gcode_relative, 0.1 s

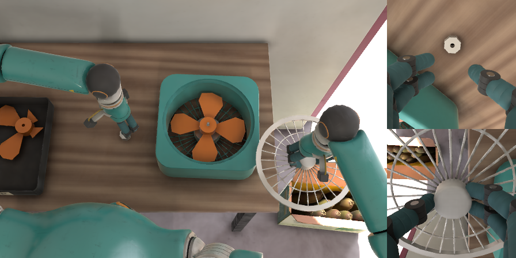R 340 -442 171, 0 -1 -100, -10 99 -1, 31, tips 0 -25 145, 12 23 146, -12 25 146. L 406 32 108, 0 0 -100, 67 75 0, 36, tips 0 27 145, 12 -26 146, -12 -26 147. Base. Camera 22 -201 1156, 35 4 -94, 12 -99 0

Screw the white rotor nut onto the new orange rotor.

T1 G91 G1 X0.0 Y0.0 Z0.0 A0.0 B0.0 C0.0 S16.7
T2 G91 G1 X-0.5 Y0.5 Z-14.3 A0.0 B0.0 C0.0 S37.1
